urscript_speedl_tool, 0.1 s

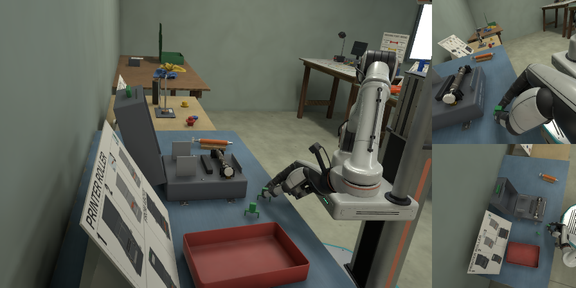R 194 492 905, -74 65 17, 22 -1 98, 0, tips 22 51 176, 23 79 178, 9 65 88, -14 62 78, -32 60 71. Camera 527, 3 37 93, 100 -7 0

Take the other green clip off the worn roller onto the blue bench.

speedl(in_tool([0.011, 0.000, -0.006, 0.00, 0.00, 0.00]), a=5)
rq_move(255)
set_thumb([-0.010, -0.064, 0.020])
set_index([-0.010, 0.070, 0.030])
set_middle([0.000, 0.000, 0.000])
set_ring([0.002, -0.004, 0.015])
set_little([-0.013, 0.001, 0.001])
